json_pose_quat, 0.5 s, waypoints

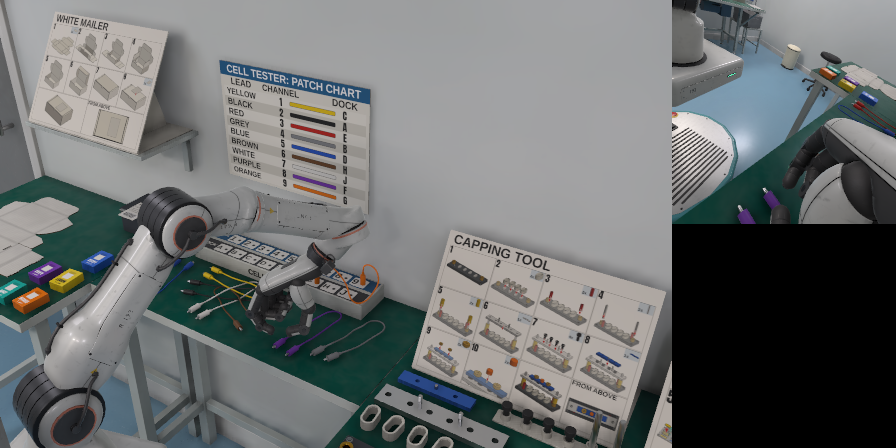R 504 -215 21, -23 -2 -97, -10 99 0, 11, tips 24 44 154, 25 90 156, 9 62 105, -14 57 94, -31 56 85. Base. Camera -620 -691 983, 83 26 -49, 29 -96 -1
{"arm": {"position": [0.504, -0.215, 0.021], "rotation": [0.116, 0.050, -0.992, 0.006], "gripper": 0.011, "thumb": [0.024, 0.044, 0.154], "index": [0.025, 0.090, 0.156], "middle": [0.009, 0.062, 0.105], "ring": [-0.014, 0.057, 0.094], "little": [-0.031, 0.056, 0.085]}, "base": [0.000, 0.000, 0.000]}

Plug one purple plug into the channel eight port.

{"arm": {"position": [0.501, -0.215, -0.003], "rotation": [0.114, 0.050, -0.992, 0.006], "index": [0.024, 0.090, 0.156], "ring": [-0.014, 0.057, 0.093], "little": [-0.030, 0.056, 0.085]}}
